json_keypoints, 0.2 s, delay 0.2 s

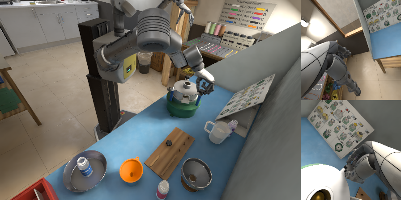R 622 -92 986, 0 0 -100, 100 -7 0, 23, tips 15 31 133, 26 70 135, 6 71 135, -11 46 60. L 385 556 1196, 0 0 -100, -100 0 0, 104, tips 9 10 133, 25 -112 135, 7 -113 135, -11 -113 131. Base. Camera 501 -834 1464, -19 74 -65, 95 30 7
{"right": {"points": [622.0, -91.7, 1106.2, 600.6, -90.0, 986.2, 643.4, -93.1, 986.2], "thumb": [15.4, 31.2, 133.5], "index": [26.2, 70.0, 135.0], "middle": [6.4, 70.5, 135.0], "ring": [-10.7, 46.2, 60.3]}, "left": {"points": [385.4, 556.0, 1316.2, 323.3, 555.7, 1196.3, 447.0, 555.7, 1196.1], "thumb": [8.8, 9.9, 133.1], "index": [24.9, -112.4, 134.9], "middle": [6.5, -112.6, 135.3], "ring": [-11.3, -113.3, 131.3]}, "base": [0.0, 0.0, 0.000]}

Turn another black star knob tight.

{"right": {"points": [622.5, -93.3, 1106.1, 614.6, -81.7, 986.1, 630.5, -104.8, 986.1], "thumb": [16.4, 59.2, 122.5], "index": [23.6, 55.1, 130.1], "middle": [6.3, 56.5, 129.1], "ring": [-10.6, 45.9, 60.4]}, "left": {"points": [385.6, 555.7, 1316.1, 323.5, 555.4, 1196.3, 447.2, 555.4, 1196.0]}, "base": [0.0, -0.1, 0.000]}
